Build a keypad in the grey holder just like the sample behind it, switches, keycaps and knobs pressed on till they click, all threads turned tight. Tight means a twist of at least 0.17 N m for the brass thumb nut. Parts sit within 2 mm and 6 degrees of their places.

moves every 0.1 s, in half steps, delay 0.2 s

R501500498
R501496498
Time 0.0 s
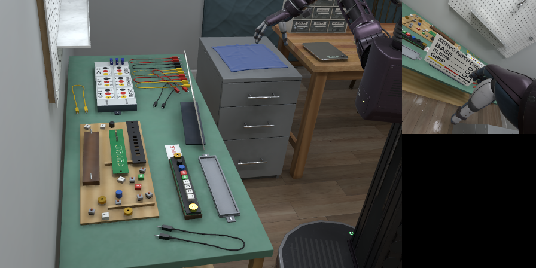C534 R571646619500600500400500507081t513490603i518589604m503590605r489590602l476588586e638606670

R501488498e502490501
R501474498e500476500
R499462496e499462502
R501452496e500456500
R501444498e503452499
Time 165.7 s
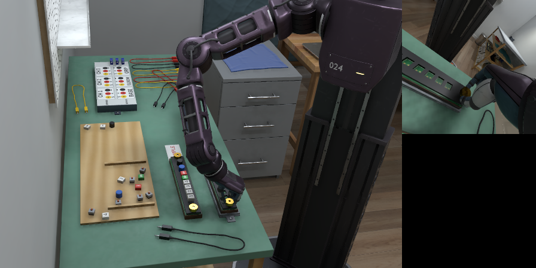C534 R536717490500600500600500499010t512523604i513554605m505538553r491535547l482535543e505626532

R501500498498564499500
R501500498500548500500
R501500498500546500500
R505500497500544500500
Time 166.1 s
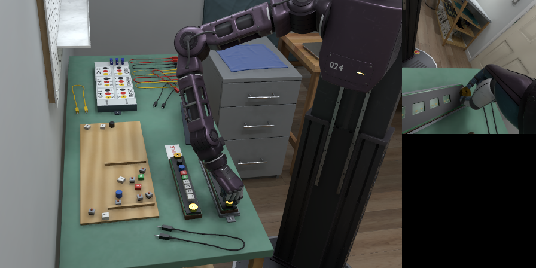C534 R536717490500600500579500439010t513523604i513554605m505538553r491535547l482535543e503623543

R506498496498556499500e487454420
R499498496498574499500e495478450
R497500497501588503500e503510499
R500500500502600501500e510536535
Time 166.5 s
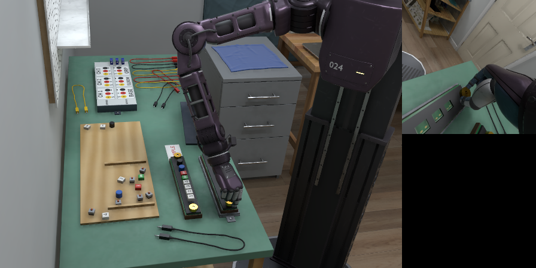C534 R537717490501600499554499416011t512522604i513553605m505538553r491535547l482535543e501616534

R499500502502602501500e518556552
R499500502502568501500t503516495i502489496r500501500
R499500502502530501500
hold
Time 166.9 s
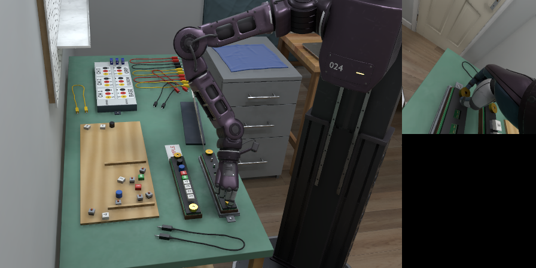C534 R536717490501600499490499401011t512522604i513552605m505538553r491535547l482535543e502621538

R503500499499500502500
hold
hold
hold
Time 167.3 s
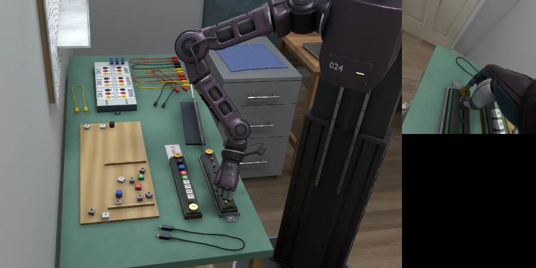C534 R536717490500600500477500403010t513523604i513553605m505538553r491536547l482535543e503624539

hold
R501500498
R501500496
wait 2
R501500498
hold
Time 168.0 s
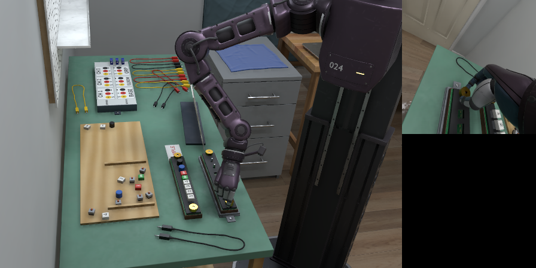C534 R536717490500600500477500403010t513522604i513553605m505538553r491536547l482535543e503624539

hold
R501500498500488500500t501508498i500493498
R501500498500476500500t500501500i500500501
R500500500500468500500t500498500i500502500
R501500503500458500500t499496500i500504500
R502500501500430500500t499495500i500507500m500500502r500500501l500500501
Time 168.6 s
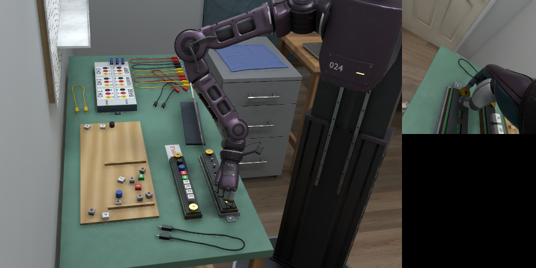C534 R536717490500600500488500401013t514521604i513554606m505538553r491536547l482535543e503623539

R503500499500402500500i500507500m500499506r500499504l500498504
R503500499500386500500t500498500i500504500m500498506r500499503l500499503
R502500501502380501500m500499506r500499505l501498504e503506499
R501500504504380501500t500501500m500500504r500500503l500500502
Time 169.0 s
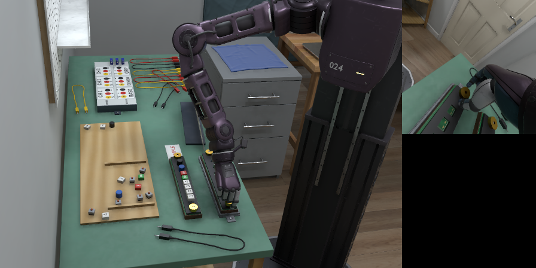C534 R536717490500600499540499409020t513516604i513561605m505537556r491535549l481534545e501618539

R502498501502382501500r500500503e508518458
R502500501500382500500m500500502l500500501
R503498497500380500500r500500502l500500501e514512418
R504498499503380499500
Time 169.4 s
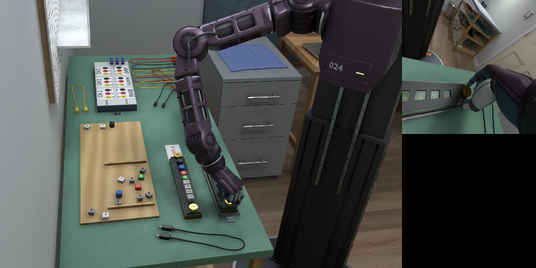C534 R536717490499600500595500469020t513517604i513561605m505536561r491535553l481534548e502621535

R503498497502380501500l501500501e525504405
R504500499502380501500r500499501
R503500499502390501500
R504500499502428501500l500500501
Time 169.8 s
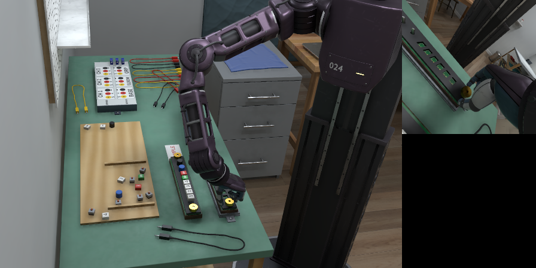C534 R535717490500600499586500550019t513517604i513561605m505536562r491535555l482533549e506623519

R504498499500470500500
Rl500499501
R502500501
hold
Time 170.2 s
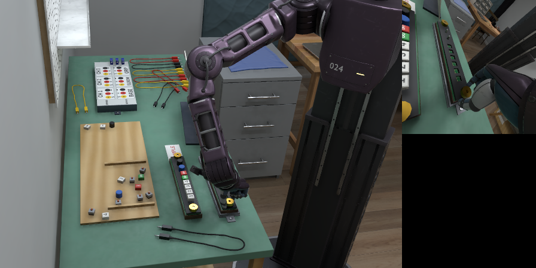C534 R536717490501600500557500582019t513517604i513561605m505536562r492534556l482533550e510623509

R504500499499504502500t500505500i500495500
R504498499499506502500
R502498501500512500500i500495500
R502500501500516500500t500504500i500499500
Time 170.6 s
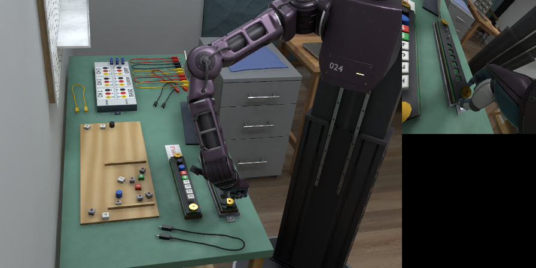C534 R536717490500600500559500581016t513519604i513559605m505536562r492534556l482533550e510623509

R500500500500522500500t500504500
R503500499500530500500
R503500499500554500500t500502499i500495499
R502500501500586500500t500506498i501489497m500500498r500500498l500501498
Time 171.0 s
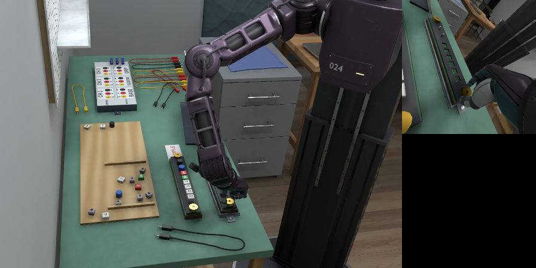C534 R536717490500600500568500573012t513523604i513559606m505536562r492534556l482533550e509623511

R501500503500610500500t501509497i502486496m500500497l501500498
R501498503500616500500t501510497r500500497e478494585
R500498500498618499500t502512497i502487497m500500497l501500498
R501498498498618499500i502486496m500500497r500500498
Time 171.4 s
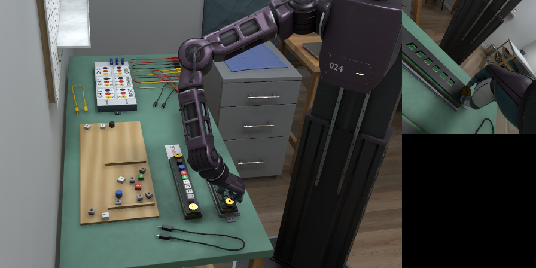C534 R536717490500600500598500519009t512525604i513556605m506536560r492534554l482533549e506624523

R500498500498622499500r500500498l500500498e489482570
R503498499498620499500m500500497r500500498l500500498
R505498497498618499500t503512496i501487496r500500498
R504498495498618499500e494484479
